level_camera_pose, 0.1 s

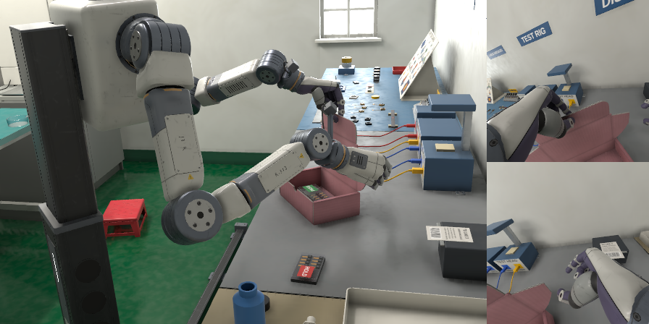R 284 501 1209, 32 64 69, 91 0 -42, 22, tips 15 21 124, 15 72 125, 7 44 75, -10 40 66, -21 39 60. L 227 414 1400, 37 89 -26, -90 28 -33, 0, tips 16 -41 123, 17 -53 124, 7 -44 67, -10 -40 60, -21 -40 54. Base. Camera 657, -2 35 94, 100 6 0
R571625552532564569591500458022t500500500i500500500m500500500r500500500l500500500 L557603600537589474410528467000t500500500i500500500m500500500r500500500l500500500 B500500500

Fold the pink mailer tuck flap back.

Rm500500499 L555605599546586477413538468000t502486495i503515493m500500498r500499498l500500499
